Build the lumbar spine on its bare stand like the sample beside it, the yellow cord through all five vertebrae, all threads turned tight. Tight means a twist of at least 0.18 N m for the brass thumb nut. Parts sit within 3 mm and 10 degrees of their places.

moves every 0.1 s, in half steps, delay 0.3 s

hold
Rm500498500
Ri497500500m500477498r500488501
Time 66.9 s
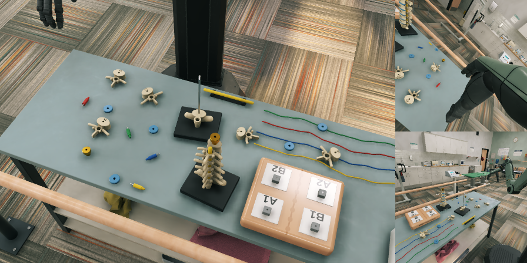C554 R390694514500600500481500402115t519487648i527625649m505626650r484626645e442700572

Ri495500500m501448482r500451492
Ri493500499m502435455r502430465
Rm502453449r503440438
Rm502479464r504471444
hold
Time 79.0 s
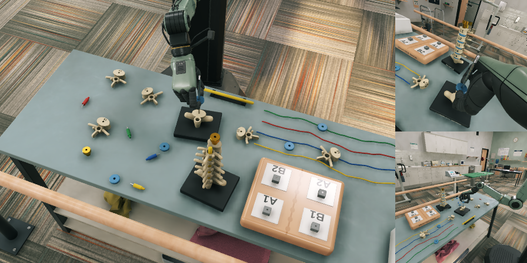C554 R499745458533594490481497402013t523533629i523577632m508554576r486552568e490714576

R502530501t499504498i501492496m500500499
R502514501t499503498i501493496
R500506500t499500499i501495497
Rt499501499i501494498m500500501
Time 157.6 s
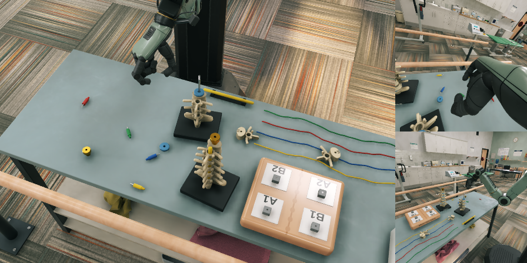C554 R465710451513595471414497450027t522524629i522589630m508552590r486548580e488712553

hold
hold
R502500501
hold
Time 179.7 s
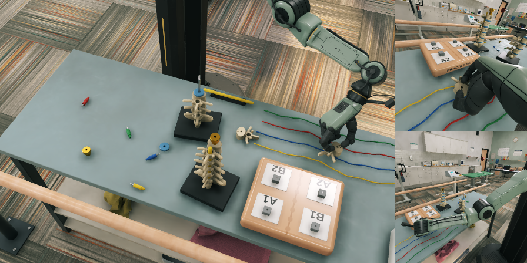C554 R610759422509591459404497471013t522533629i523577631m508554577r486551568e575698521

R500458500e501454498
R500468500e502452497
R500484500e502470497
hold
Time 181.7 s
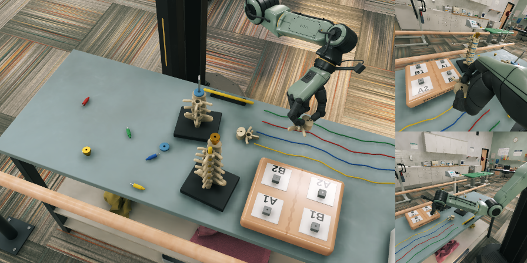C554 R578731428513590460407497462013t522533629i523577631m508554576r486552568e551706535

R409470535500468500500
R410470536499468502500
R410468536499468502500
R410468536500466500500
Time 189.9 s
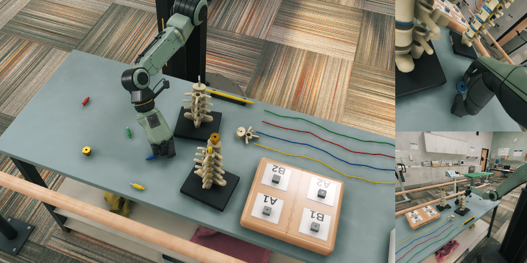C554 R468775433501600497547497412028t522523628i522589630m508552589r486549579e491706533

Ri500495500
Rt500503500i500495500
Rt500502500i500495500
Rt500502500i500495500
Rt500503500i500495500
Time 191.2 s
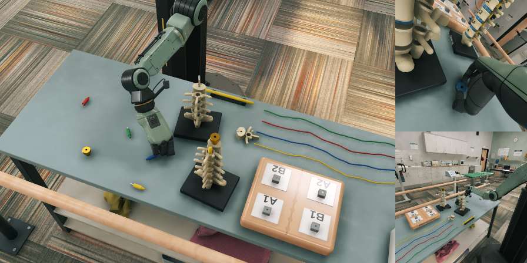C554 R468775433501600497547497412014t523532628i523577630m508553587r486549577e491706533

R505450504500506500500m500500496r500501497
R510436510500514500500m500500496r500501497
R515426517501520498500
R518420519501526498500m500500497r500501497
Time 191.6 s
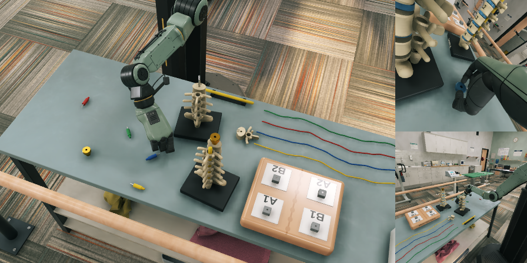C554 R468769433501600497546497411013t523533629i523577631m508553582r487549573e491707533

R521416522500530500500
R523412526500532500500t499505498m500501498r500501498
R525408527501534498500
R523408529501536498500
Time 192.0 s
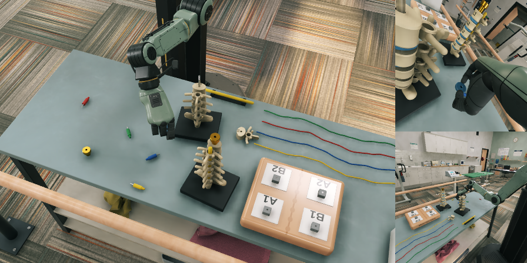C554 R471752437501600497530496405012t523534629i523577631m508553578r486550569e496711539

R522408533503534500500
R524408537503532500500
R536414541500532500500
R549422544502532501500
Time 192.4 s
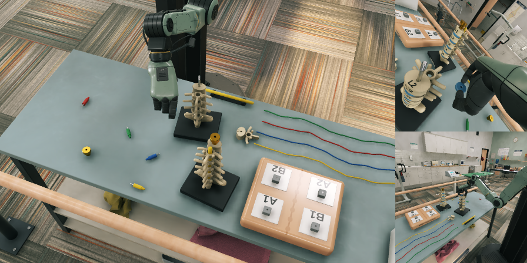C554 R476732443500600496504496400013t523534629i523577631m508554576r486551568e502715544

R563434542503532500500
R570450537503530500500
R565474531503526500500
R549492521501520498500
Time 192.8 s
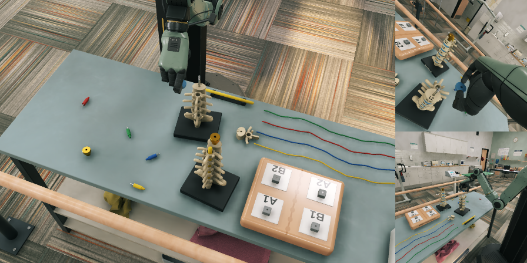C554 R485714452499600496480496402013t523534629i523577631m508554576r486551568e506716545

R527500511501510498500
hold
hold
hold
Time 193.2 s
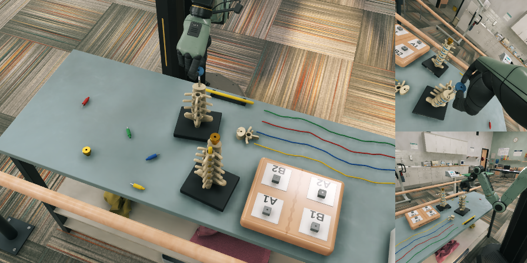C554 R497709458499600496463496407013t523534629i523577631m508554576r486551568e513717546

hold
R500508500
R500518500
R501520498
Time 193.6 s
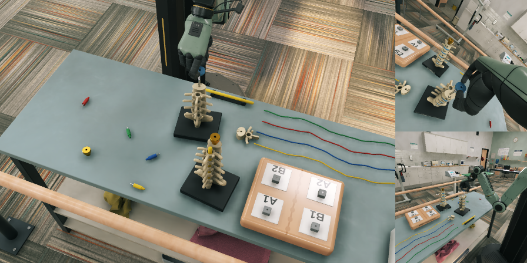C554 R497709458499600497463496407013t523534629i523577631m508554576r486551568e514717546

R500518500
R500518500
R500522500
R500536500
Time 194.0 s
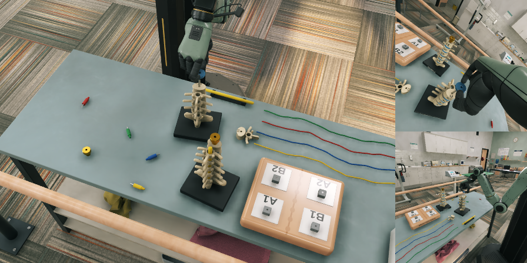C554 R498712458499600497463497407013t523534629i523577631m508554576r486551568e514718548

R500548500t499504498i502491495r500501499
R502542501
R502528501
R500514500
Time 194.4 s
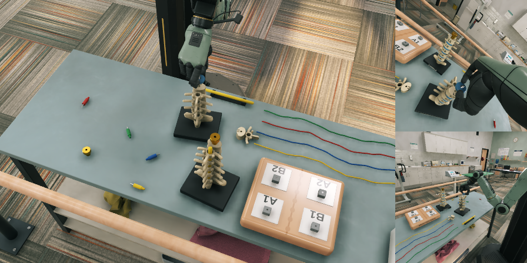C554 R497719458499600497463497407013t523534629i523577631m508554576r486551568e515719552

hold
hold
hold
R500498500t500502499i501496498
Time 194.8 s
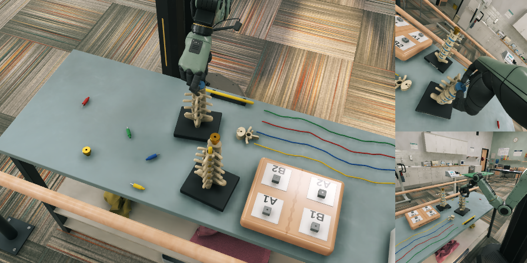C554 R498724458499600497463497407013t522534629i524578631m508554576r486552567e516720557

R500496500t500501500i500499500
R500496500t500499500i500501500
R500494500
R499480502t500498500i500501500
R500468500t500498500i500503500m500500501r500499501
R505462491499502502500t500495500i499506499m500499506r500498506
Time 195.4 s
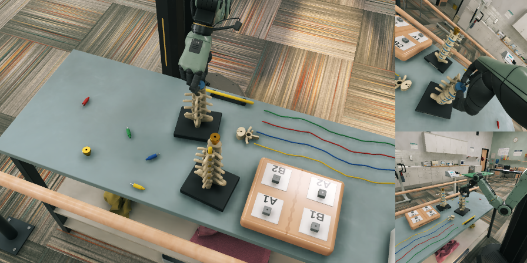C554 R497724458499600497463496407013t523533629i524578631m508554576r486552567e516720557

R515466481497504500500t500492501i499509499m500500507r500497508
R537488460494508501500t499490504i498510502m500500507r500497508
R556512442490512503500t496489509i497510508m499500507r500499506
R569534445485512503500t496490514i497510513m499499506r500500504
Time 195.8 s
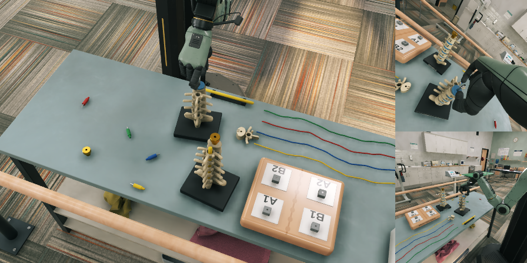C554 R498718458498600496462496408018t522530629i523581631m508553578r486551569e515719553

R573548459482510504500t498491514i498506513r500500503
R569564478485508503500i500502508m500500502
R562576493489506501500i500503505
R554586499490506500500t500498501
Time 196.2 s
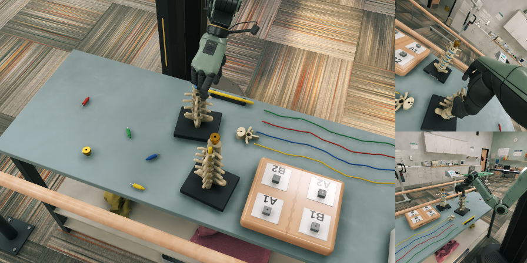C554 R508719447497599489455489411037t519517638i520595639m508553587r487549578e520718550

R550588501490504500500t500499500
R549590503491502498500
R545588505492502497500
R532576505494502498500
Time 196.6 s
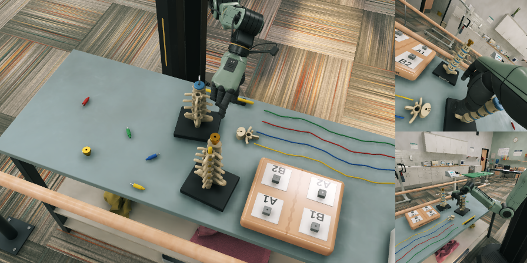C554 R522735444494598481450481415045t519512647i519600648m508553589r487548579e523721559

R522560502
R512534501
hold
hold
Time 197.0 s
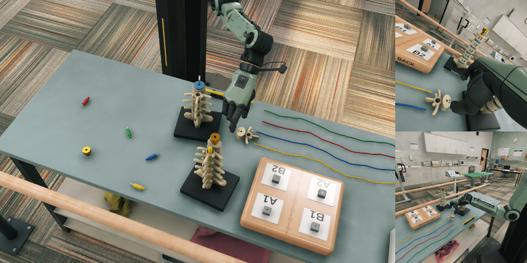C554 R531753444494597476449477418047t519511647i519601649m508553589r487548579e524722566

hold
hold
R500518500
R500536500
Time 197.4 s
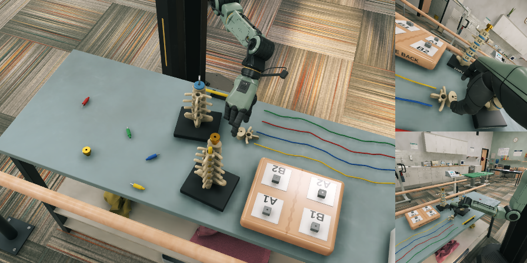C554 R533758444495597475449476418047t519511647i519601649m508553589r487548579e524722567

R500538500
R503530500
R511516493
R521504483
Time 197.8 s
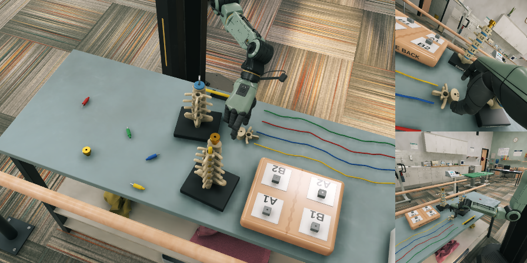C554 R533763444495597476449477417047t519511647i519601649m508553589r487548579e524722568

R527500473
R527500463
R518498455t500501500
R508498455
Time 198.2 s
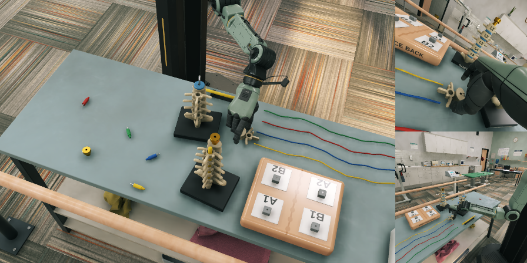C554 R536766442495597476449476418047t519511647i519601649m508553589r487548579e524722566

R500500464
R496500476
R496498489
R500498497
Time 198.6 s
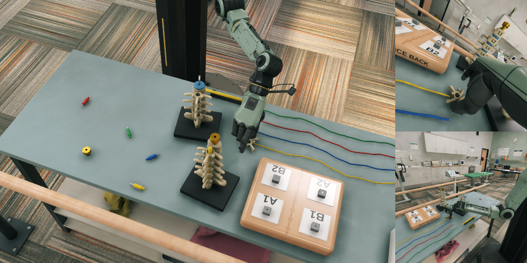C554 R539766432495597476449476417046t519512647i519601649m508553589r487548579e528720557

hold
hold
R502482504i500498497
R502466507500498500500t500504494i500495491
R495466509503490500500t502508486i502492486
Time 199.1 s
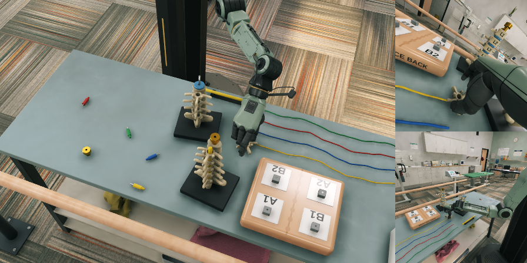C554 R539766430495597476449476418046t519512647i519601649m508553589r487548579e528719554

R488476509506480499500t502510482i502491485
R487492507508474499500t502506489i502496492
R486502504508470499500t501504494i501496496
R489504501508468499500t500502499i500500501
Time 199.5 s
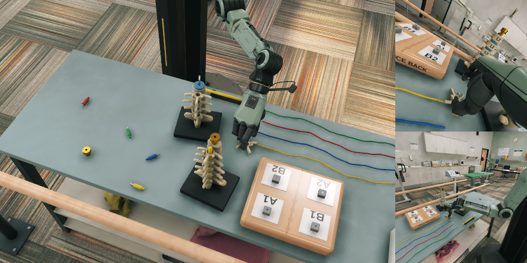C554 R539760431496597476451477416038t520516641i520594640m508553589r487548579e528719555

R492502501510468500500t500504499i500497500m500500498r500500498
R494500501510468503500t500500499i500499499m500500501r500500501
R496498502510468503500t500499501i500500499m500500501r500500501
R492494504509470502500t501500500i500500499m500500501
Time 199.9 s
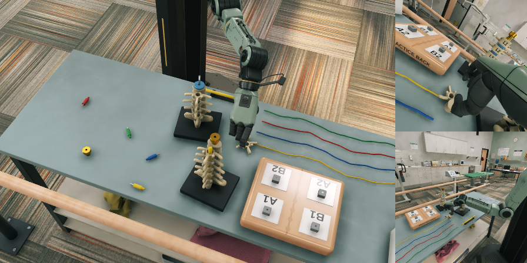C554 R536760433501598482471483406027t522524629i522588631m508553589r487548579e524720557

R487490510509470502500
R482490514508468503500t500501499
R479490517506468502500
R479500517506470502500
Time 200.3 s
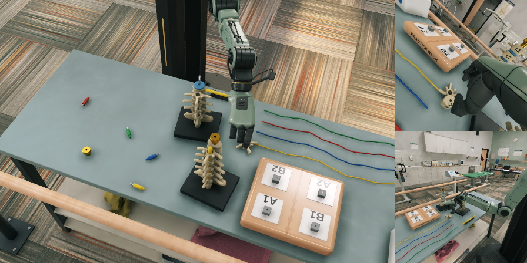C554 R535759433502599490495490401027t522524630i522588631m508552590r487548580e522720554

R482510514506476502500
R488510509503486502500
hold
hold
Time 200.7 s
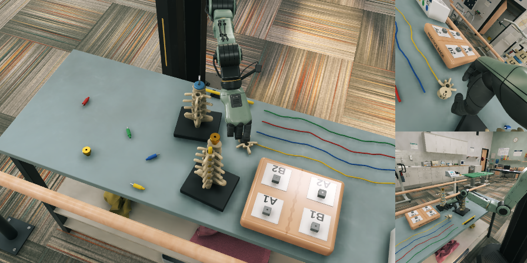C554 R531758437501600495519495402025t522525629i522587630m508553590r487548580e519719553

hold
R521512506
R538526510
R535536510
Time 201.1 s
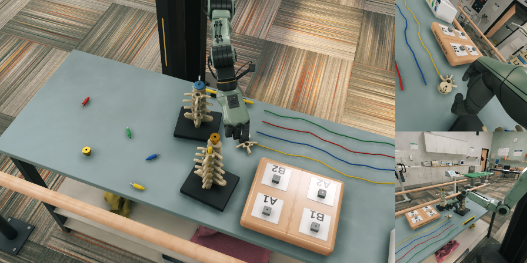C554 R529759438501600496525496403025t522525629i522587630m508553590r487548580e519719553

R523536506
R510532503
R502526501
hold
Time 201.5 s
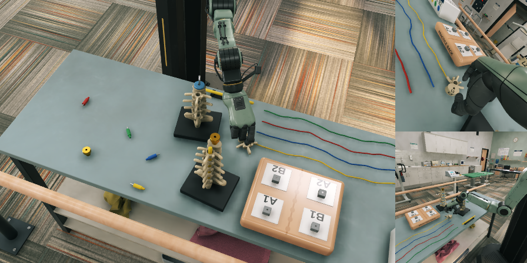C554 R535764440500600497525497403025t522525629i522587630m508553590r487548580e520720555

R502504501
hold
hold
Rt500502500i500498500
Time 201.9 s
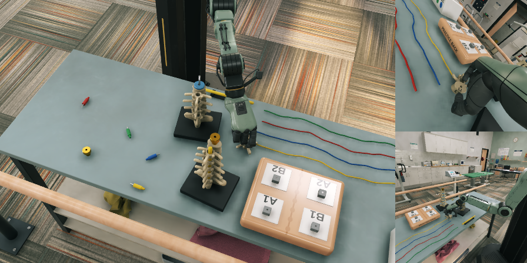C554 R536770440501600497525497403025t522525629i522587630m508553590r487548580e520720556

Rt500505500i500495500
hold
Rt500504500i500495500
Ri500495500
Ri500495500
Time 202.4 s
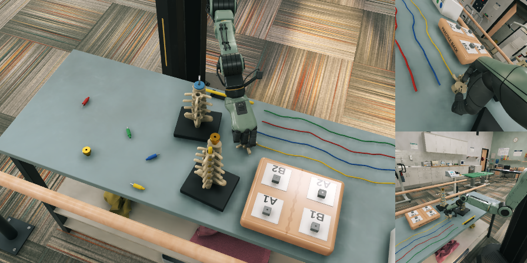C554 R536770440501600496525496403021t522528629i522584630m508553590r487548580e520720556

Rt500502500i500495500
Rt500503500i500495500
Rt500504500i500495500
Rt500501500i500499500
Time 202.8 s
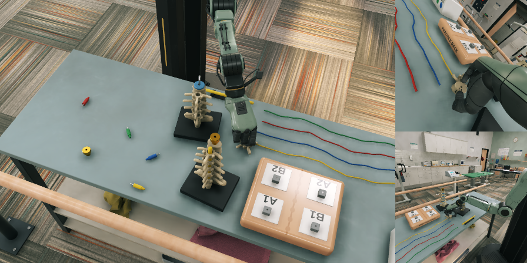C554 R536770440501600496525496403015t522531629i523579631m508552590r487548580e520720556

Rt501502498i501496498m500500499r500500499
Rm500500497r500500497
R500498500t501504498i501495498m500500496
R500488500t500504499m500500496r500500497
R498474499t500505499i501494498m500500497r500501497
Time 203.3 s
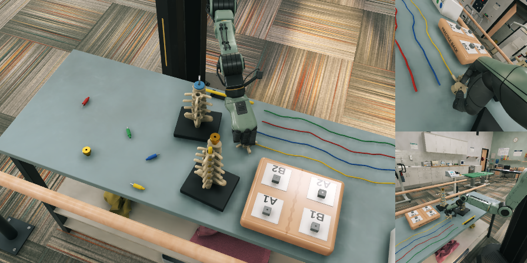C554 R536769440501600496525496403012t522533629i523576631m508552589r487548580e520720556

R494458501t500505498i501493497m500500497r500501497
R488446503t500506497i501492497m500500497r500501497
R477428507501504498500t500507497r500501497
R464414510501506498500t499508496i501491496m500500498
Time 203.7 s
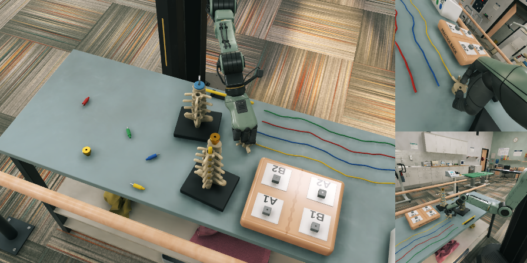C554 R536767440501600496525496403012t523534629i524576631m508553585r487549576e520720556

R457408512502506501500
R453410514502506501500t500509496i502490495m500501498r500500498
R452410516500506500500
R450410514502506501500t501510496i502489495m500501497r500501498
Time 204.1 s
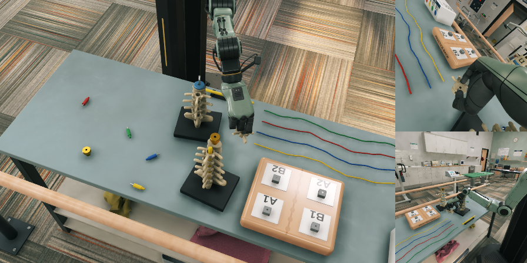C554 R531752442501600496523496403011t523534629i523576631m508553582r486550572e519720555

R449410513503508500500
R448412515503512500500t501512495i502488494m500500498r500501498
R448412518502516501500
R447414522502522501500m500500498
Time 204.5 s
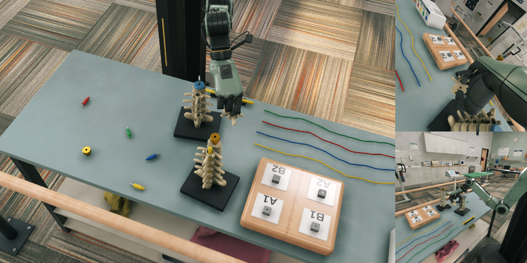C554 R521732445500600496518496402012t522534630i524576631m508554579r487550570e517718550

R443424534502526501500
R441436543502530501500
R448462543503526500500
R459486536503520500500
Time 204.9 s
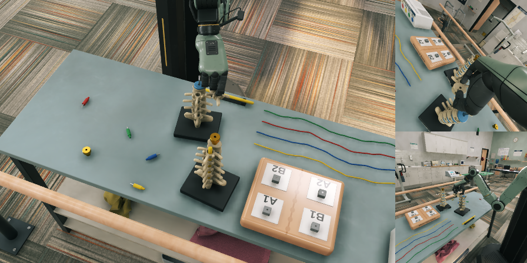C554 R509713449500600496506496400012t522534630i523576631m508554577r486551568e513715543

R478498521502512501500
hold
hold
hold
